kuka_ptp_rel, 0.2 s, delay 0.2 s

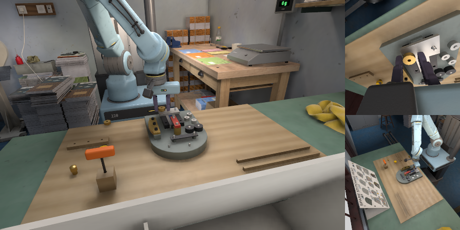R joints 24 33 56 131 -58 45 -114, 408 125 76, 0 0 -100, 19 98 0, 30. Torso joints 506. Camera 1021 46 349, -88 19 -44, 23 97 -4

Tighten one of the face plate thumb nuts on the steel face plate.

PTP_REL {A1 0.10, A2 -0.02, A3 0.01, A4 0.03, A5 0.01, A6 -0.03, A7 -0.07}
GRIP(0.0)
